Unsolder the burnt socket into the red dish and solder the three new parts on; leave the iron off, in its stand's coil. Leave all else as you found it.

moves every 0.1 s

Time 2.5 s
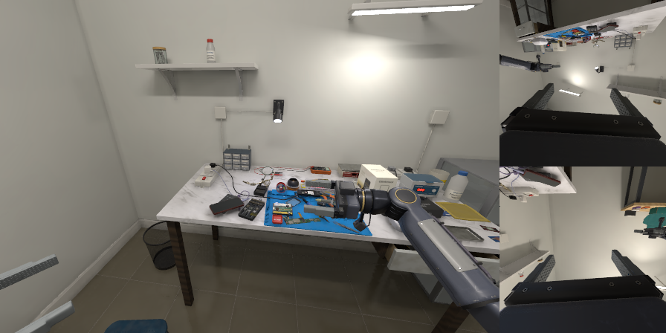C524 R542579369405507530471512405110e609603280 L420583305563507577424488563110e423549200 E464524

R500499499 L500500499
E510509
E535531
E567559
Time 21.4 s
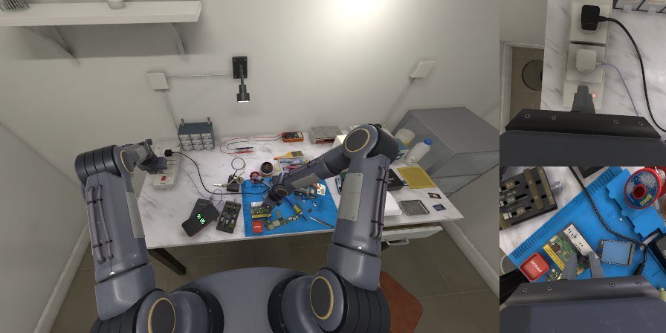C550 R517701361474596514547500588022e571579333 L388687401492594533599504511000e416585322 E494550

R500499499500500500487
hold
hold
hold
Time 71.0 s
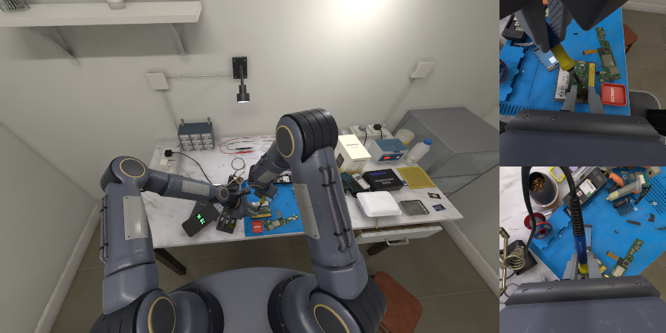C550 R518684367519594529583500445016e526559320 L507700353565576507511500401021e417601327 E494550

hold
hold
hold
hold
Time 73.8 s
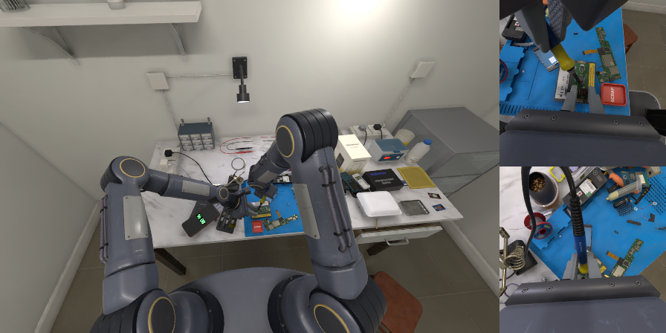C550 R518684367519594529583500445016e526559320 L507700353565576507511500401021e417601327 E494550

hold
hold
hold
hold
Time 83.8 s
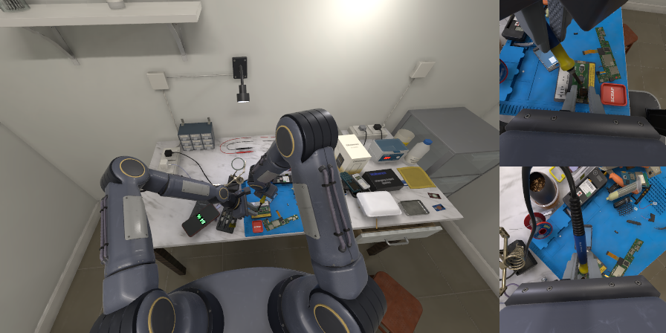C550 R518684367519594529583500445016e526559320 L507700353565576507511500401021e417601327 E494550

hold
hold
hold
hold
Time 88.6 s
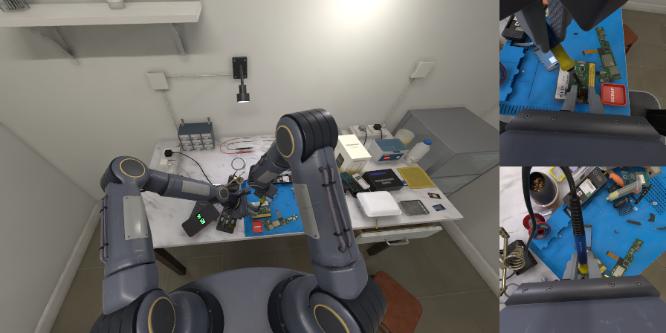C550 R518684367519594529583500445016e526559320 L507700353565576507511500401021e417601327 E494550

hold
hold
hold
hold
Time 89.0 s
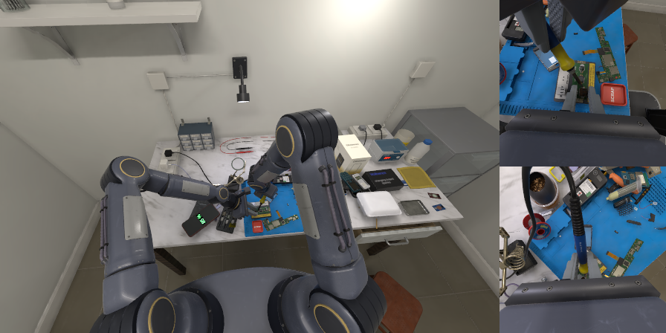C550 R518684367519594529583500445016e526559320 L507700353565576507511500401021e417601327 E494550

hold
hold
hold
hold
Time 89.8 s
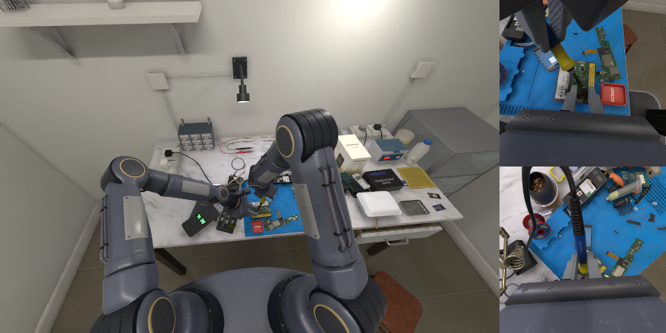C550 R518684367519594529583500445016e526559320 L507700353565576507511500401021e417601327 E494550

hold
hold
hold
hold
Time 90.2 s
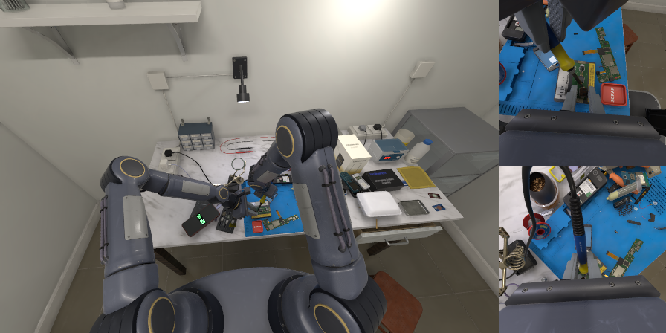C550 R518684367519594529583500445016e526559320 L507700353565576507511500401021e417601327 E494550

hold
hold
hold
hold
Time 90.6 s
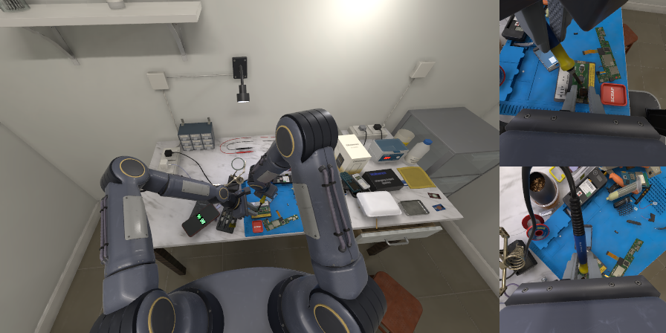C550 R518684367519594529583500445016e526559320 L507700353565576507511500401021e417601327 E494550

hold
hold
hold
hold
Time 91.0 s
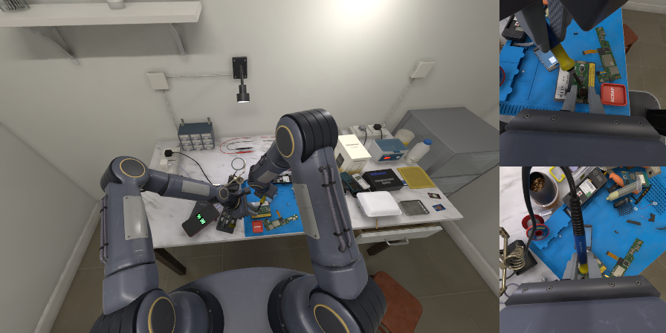C550 R518684367519594529583500445016e526559320 L507700353565576507511500401021e417601327 E494550

hold
hold
hold
hold
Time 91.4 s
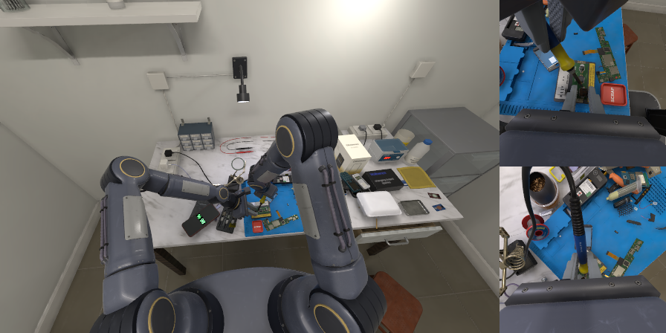C550 R518684367519594529583500445016e526559320 L507700353565576507511500401021e417601327 E494550

hold
hold
hold
hold
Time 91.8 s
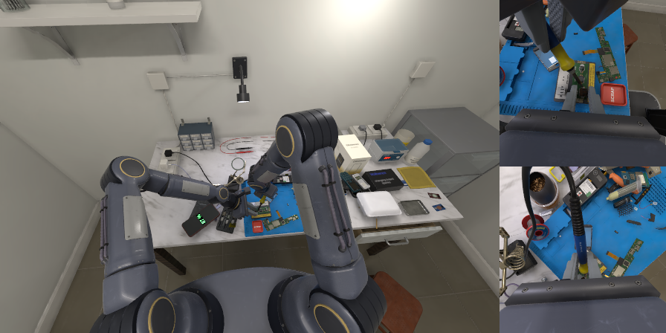C550 R518684367519594529583500445016e526559320 L507700353565576507511500401021e417601327 E494550

hold
hold
hold
hold
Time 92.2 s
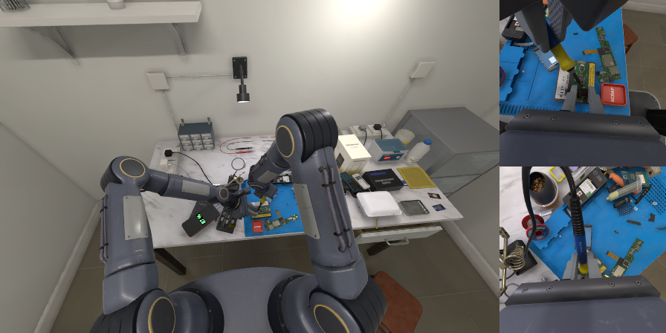C550 R518684367519594529583500445016e526559320 L507700353565576507511500401021e417601327 E494550

hold
hold
hold
hold
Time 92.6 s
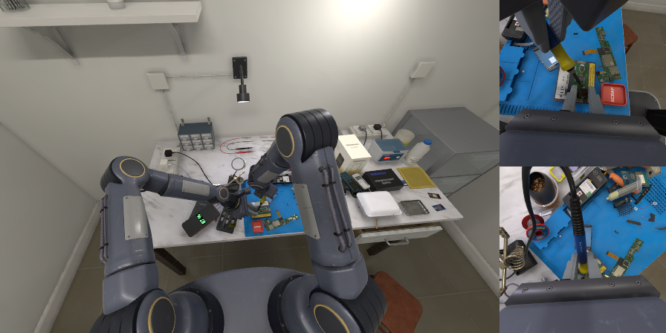C550 R518684367519594529583500445016e526559320 L507700353565576507511500401021e417601327 E494550

hold
hold
hold
hold
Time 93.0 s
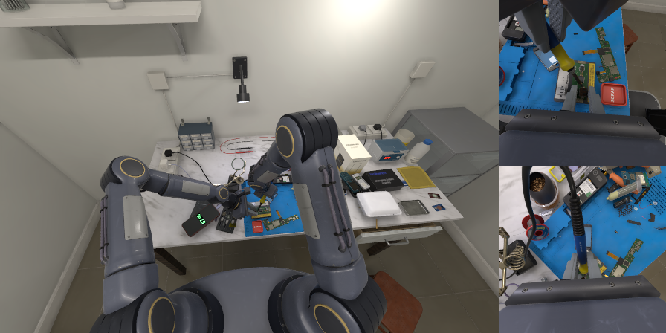C550 R518684367519594529583500445016e526559320 L507700353565576507511500401021e417601327 E494550

hold
hold
hold
hold
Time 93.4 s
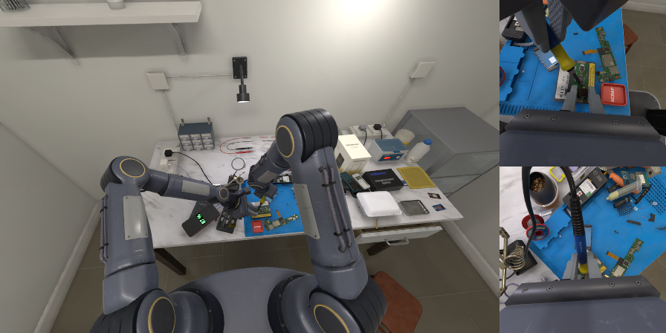C550 R518684367519594529583500445016e526559320 L507700353565576507511500401021e417601327 E494550

hold
hold
hold
hold
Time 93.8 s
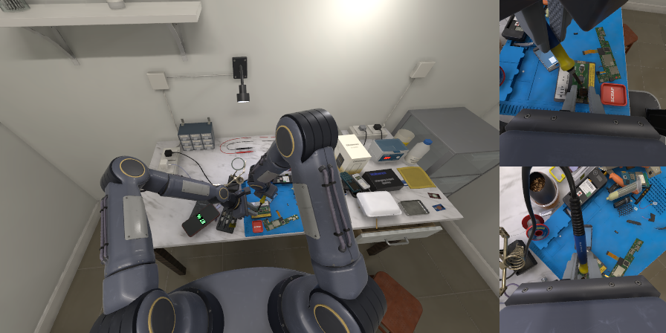C550 R518684367519594529583500445016e526559320 L507700353565576507511500401021e417601327 E494550

hold
hold
hold
hold
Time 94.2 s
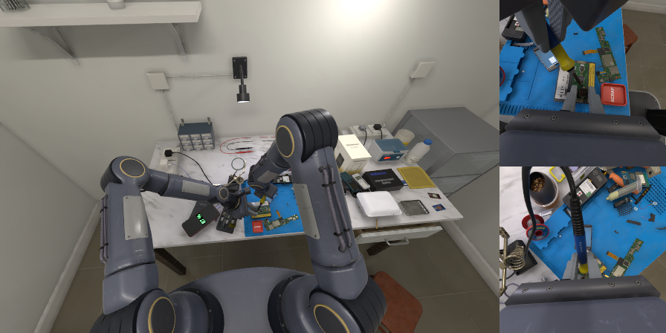C550 R518684367519594529583500445016e526559320 L507700353565576507511500401021e417601327 E494550

hold
hold
hold
hold
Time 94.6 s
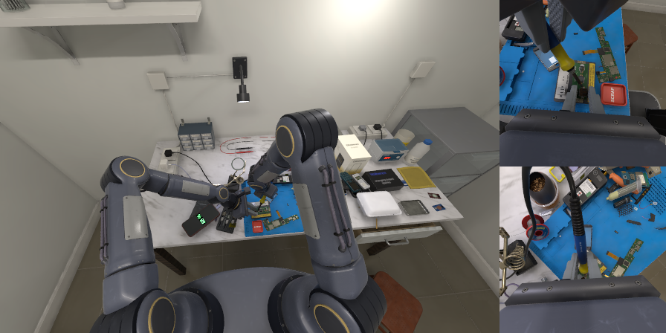C550 R518684367519594529583500445016e526559320 L507700353565576507511500401021e417601327 E494550

hold
hold
hold
hold
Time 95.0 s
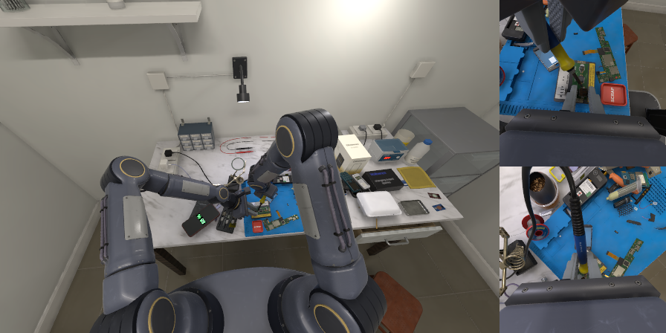C550 R518684367519594529583500445016e526559320 L507700353565576507511500401021e417601327 E494550

hold
hold
hold
hold
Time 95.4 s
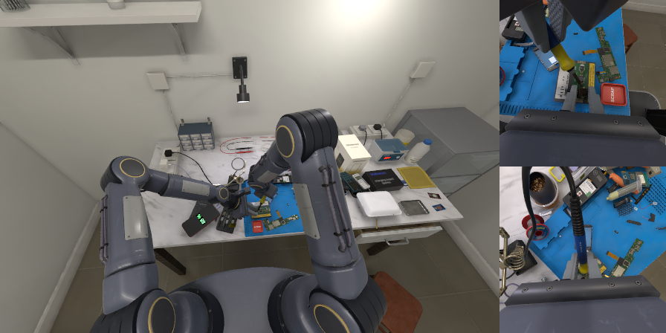C550 R518684367519594529583501445016e526559320 L507700353565576507511500401021e417601327 E494550

hold
hold
hold
hold
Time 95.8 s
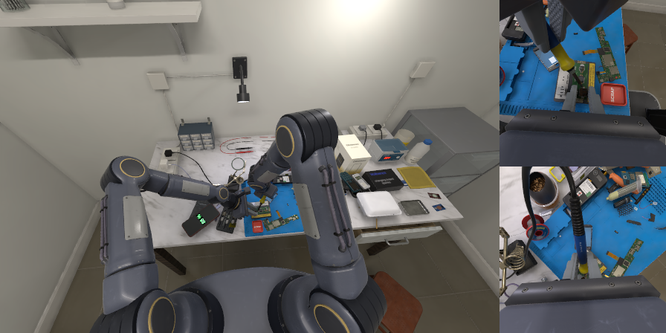C550 R518684367519594529583501445016e526559320 L507700353565576507511500401021e417601327 E494550

hold
hold
hold
hold
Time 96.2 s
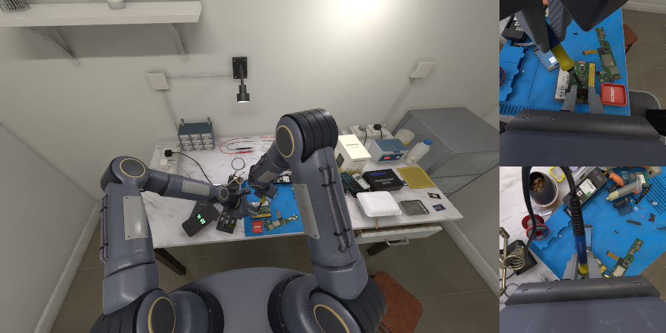C550 R518684367519594529583501445016e526559320 L507700353565576507511500401021e417601327 E494550

hold
hold
hold
hold
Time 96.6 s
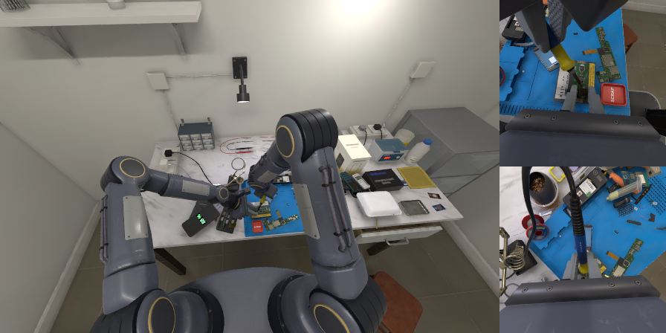C550 R518684367519594529583501445016e526559320 L507700353565576507511500401021e417601327 E494550

hold
hold
hold
hold
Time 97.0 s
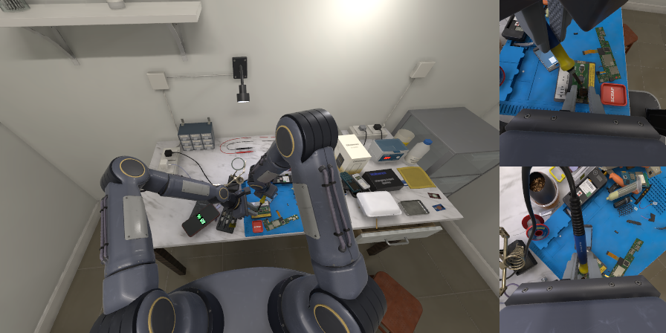C550 R518684367519594529583501445016e526559320 L507700353565576507511500401021e417601327 E494550

hold
hold
hold
hold
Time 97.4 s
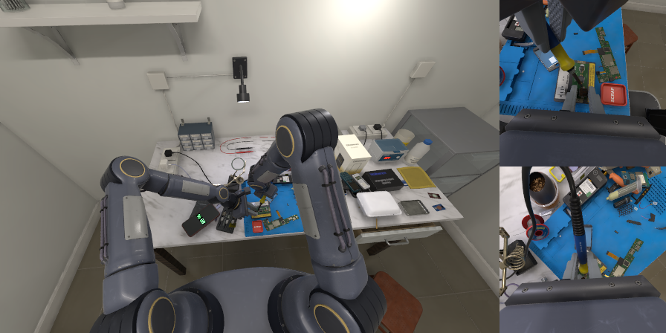C550 R518684367519594529583501445016e526559320 L507700353565576507511500401021e417601327 E494550

hold
hold
hold
hold
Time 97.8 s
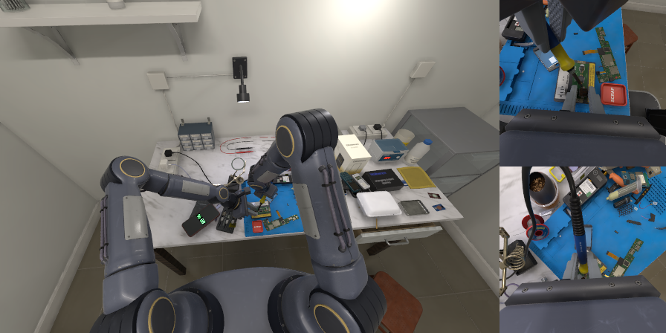C550 R518684367519594529583501445016e526559320 L507700353565576507511500401021e417601327 E494550

hold
hold
hold
hold
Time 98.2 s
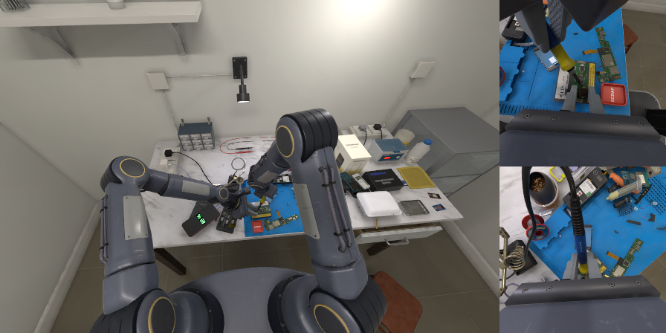C550 R518684367519594529583501445016e526559320 L507700353565576507511500401021e417601327 E494550

hold
hold
hold
hold
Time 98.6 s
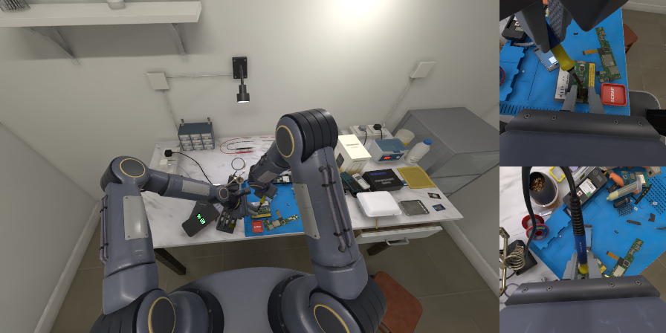C550 R518684367519594529583501445016e526559320 L507700353565576507511500401021e417601327 E494550

hold
hold
hold
hold
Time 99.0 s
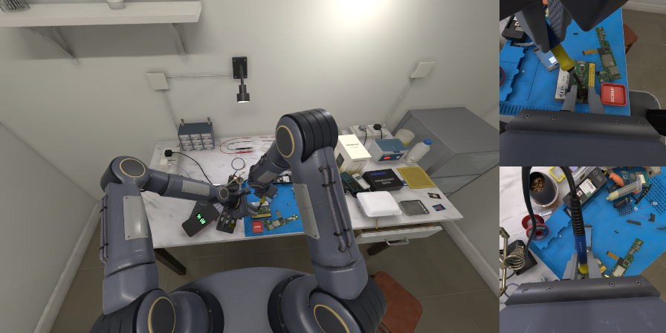C550 R518684367519594529583501445016e526559320 L507700353565576507511500401021e417601327 E494550

hold
hold
hold
hold
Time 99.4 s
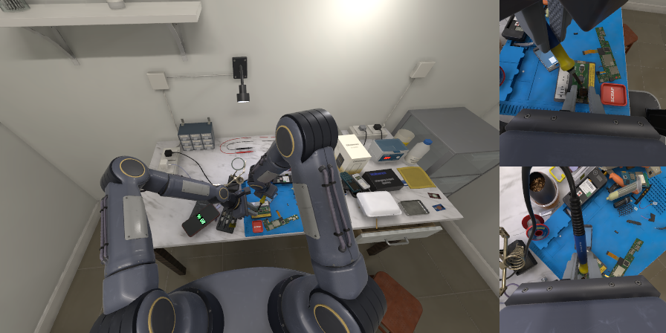C550 R518684367519594529583501445016e526559320 L507700353565576507511500401021e417601327 E494550

hold
hold
hold
hold
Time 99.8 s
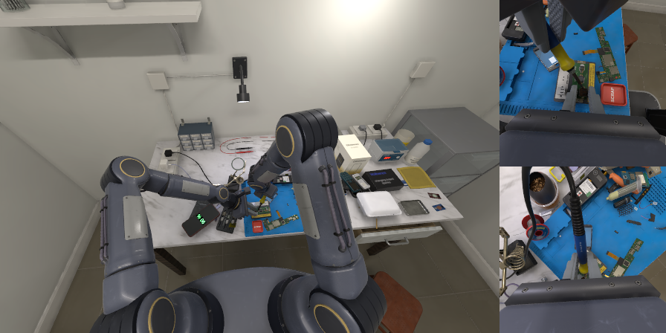C550 R518684367519594529583501445016e526559320 L507700353565576507511500401021e417601327 E494550

hold
hold
hold
hold
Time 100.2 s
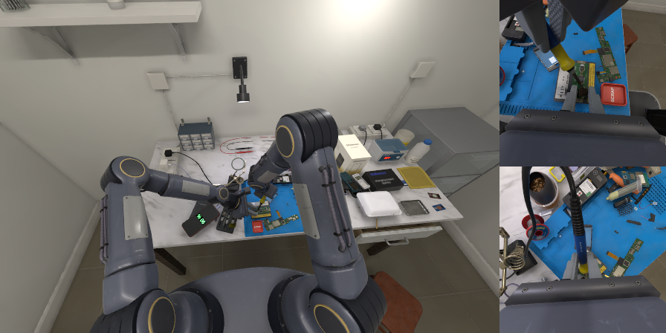C550 R518684367519594529583501445016e526559320 L507700353565576507511500401021e417601327 E494550

hold
hold
hold
L500499499500500500489
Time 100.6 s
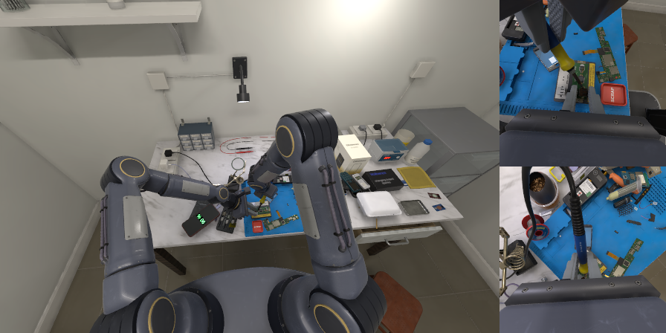C550 R518684367519594529583501445016e526559320 L507700353565576507511500401021e417601327 E494550

hold
hold
hold
hold
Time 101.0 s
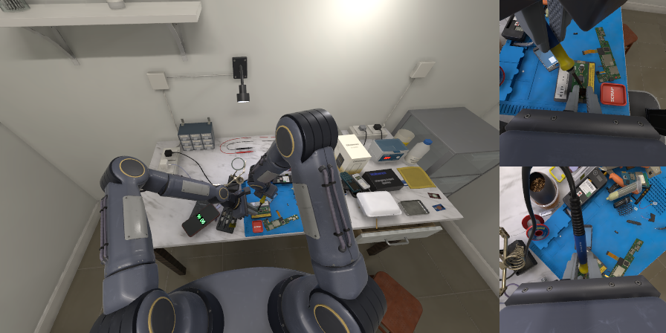C550 R518684367519594529583501445016e526559320 L507700353565576507511500401014e417601327 E494550

L501500499500500500495
hold
hold
L501499499
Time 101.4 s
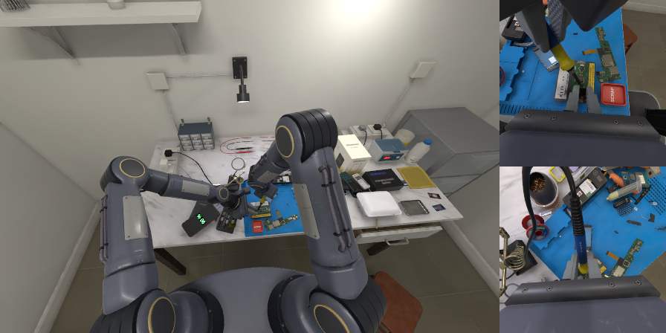C550 R518684367519594530583500445016e526559320 L507700353565576507511500401013e417601327 E494550

L501498499
hold
L500497500
R500500500 L500497500
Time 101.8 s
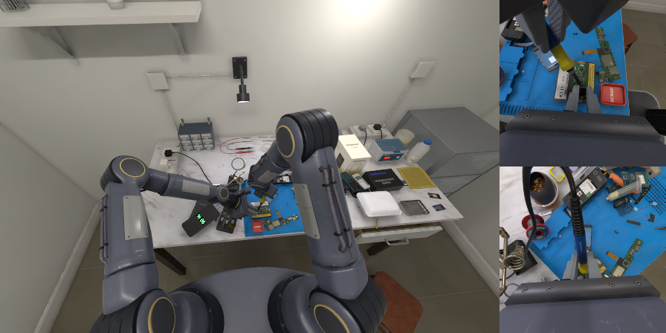C550 R518684367519594529583500445016e526559320 L507700353565576507511500401013e417600327 E494550

L500497500
hold
R501499500
R502497501 L500498499
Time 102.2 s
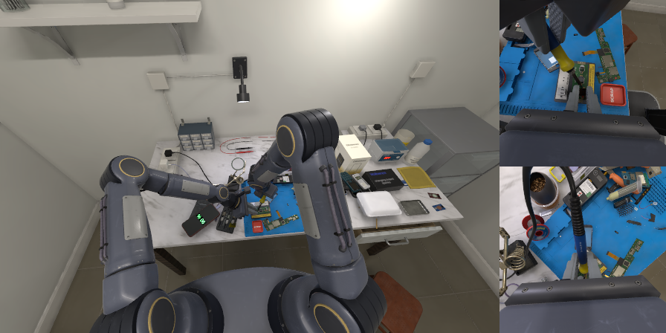C550 R518684367519594529583501445016e526559321 L507699353565576507511500401013e417600327 E494550

R503496502 L500498499
R502496502
R501497501 L500499499
hold
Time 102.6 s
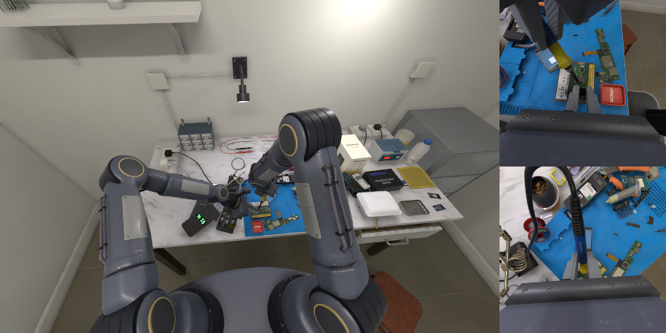C550 R519683368519594530583500445016e527558320 L507699353565576507511500401013e417600327 E494550

hold
hold
hold
R503494503 L501495499
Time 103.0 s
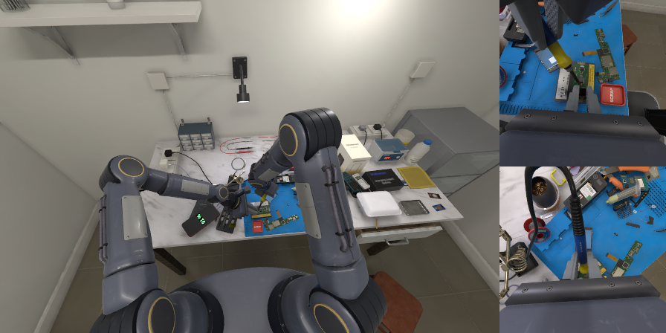C550 R519683368519594530583500445016e527558320 L507699353565576507511500401013e417600327 E494550

R506489507500499500500 L501491496
R508490511499494501500 L502492486
R508494513499488501500 L503497476
R508496515499485501500 L504500471
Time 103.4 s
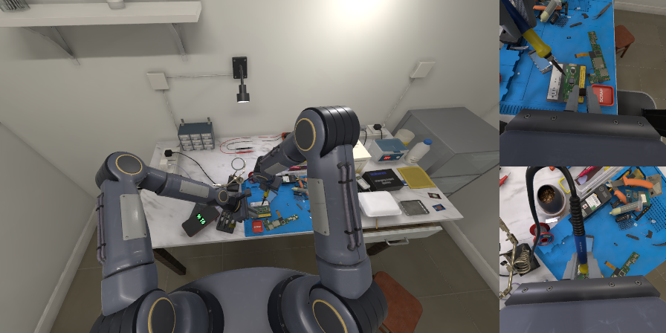C550 R522679374515594530589500455016e535557321 L507696346565576507511500401013e417596326 E494550

R508497515499483500500 L504501469
R509498515499482500500 L503504475
R508498515498482501500 L502507483
R507499515498482501500 L501509491
